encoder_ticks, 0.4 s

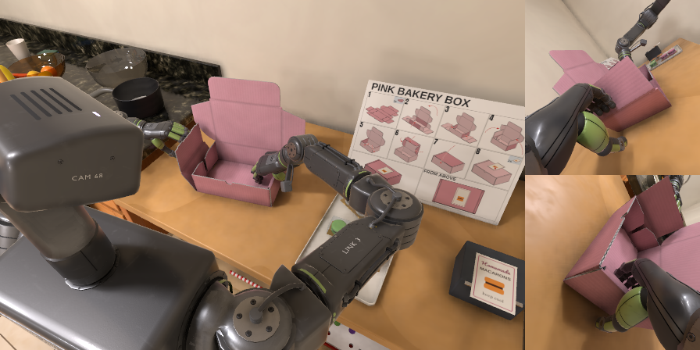R joints 83 29 -93 83 101 -45 -53, 546 -22 19, 29 1 -96, -7 100 -1, 70, tips 15 3 125, 20 88 125, 4 88 125, -13 84 122, -27 86 109. L joints 53 56 -51 64 145 -75 -89, 528 283 77, 16 -61 -78, -17 76 -63, 54, tips 15 -12 124, 21 -82 125, 4 -82 125, -13 -82 122, -27 -84 109. Torso joints 388. Base. Camera -79 -308 714, 64 33 -69, 40 -92 -7
2994,2374,986,2991,3194,1531,1449,70,15,3,125,20,88,125,4,88,125,-13,84,122,-27,86,109,2655,2682,1472,2774,3696,1194,1031,54,15,-12,124,21,-82,125,4,-82,125,-13,-82,122,-27,-84,109,388,0,0,2048

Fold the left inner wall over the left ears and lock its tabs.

2995,2365,971,2988,3175,1531,1466,66,15,6,125,21,87,125,4,88,125,-13,84,122,-27,86,109,2577,2670,1547,2934,3665,1349,1035,55,15,-11,125,21,-81,126,4,-82,125,-13,-82,122,-27,-84,109,387,0,0,2048
